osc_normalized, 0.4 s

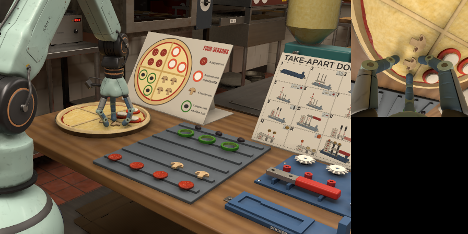R 446 189 33, 1 1 -100, 100 -6 1, 47, tips 0 -33 146, 25 15 147, -28 16 146. Base. Camera -391 -812 500, 71 62 -33, 67 -74 3

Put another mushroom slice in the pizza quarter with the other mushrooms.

[-0.065, -0.280, 0.156, 0.000, -0.003, 0.040, 0.33, 0.000, 0.005, 0.000, 0.019, 0.008, -0.003, 0.002, 0.000, -0.001, 0.000, 0.000, 0.000]
